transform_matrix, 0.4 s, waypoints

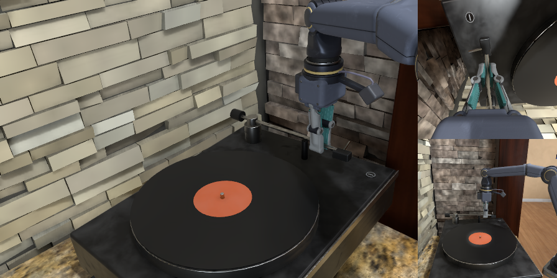R 516 153 165, 0 1 -100, -77 63 0, 8. Camera -136 204 535, 86 21 -47, 18 -98 -11
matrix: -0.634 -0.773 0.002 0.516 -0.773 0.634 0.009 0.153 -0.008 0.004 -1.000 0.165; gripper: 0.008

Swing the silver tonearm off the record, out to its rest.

matrix: -0.636 -0.772 0.003 0.517 -0.772 0.636 0.003 0.151 -0.004 -0.001 -1.000 0.166; gripper: 0.005
